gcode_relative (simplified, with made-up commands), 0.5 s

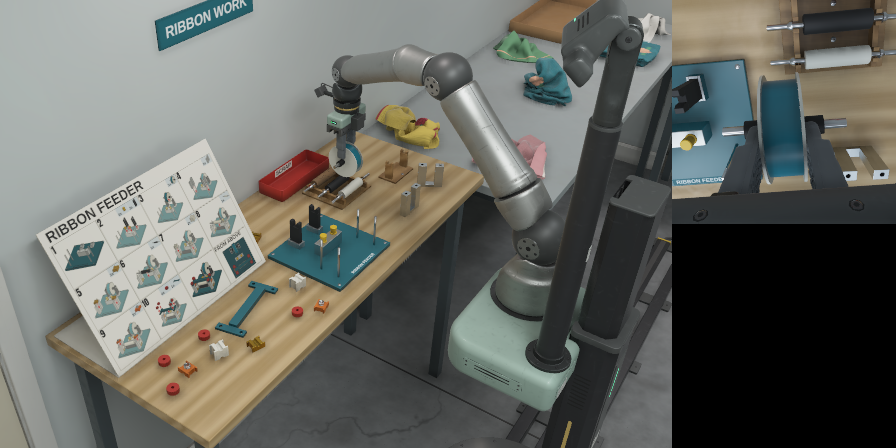R 630 -142 196, 0 0 -100, 1 -100 0, 30. Base. Camera -328 1265 1174, 47 -67 -58, -81 -58 1

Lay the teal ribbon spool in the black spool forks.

G91 G1 X4.3 Y138.5 Z-11.0 A0.0 B0.0 C0.0 S24.7
